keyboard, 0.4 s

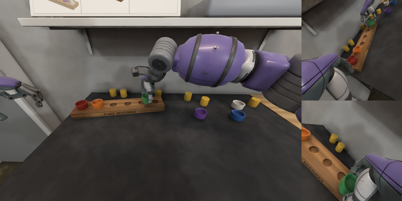R -14 254 389, 0 100 -1, -33 1 94, 42, tips 15 16 124, 24 74 125, 6 73 125, -10 44 55. L -424 212 254, 0 100 -1, -58 -1 -81, 67, tips 15 -6 125, 24 -87 125, 6 -88 125, -10 -40 66. Base. Head 0 35. Camera 334, 0 57 82, 100 0 0

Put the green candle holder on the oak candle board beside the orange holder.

R> a78 f1 w5 q8 x14
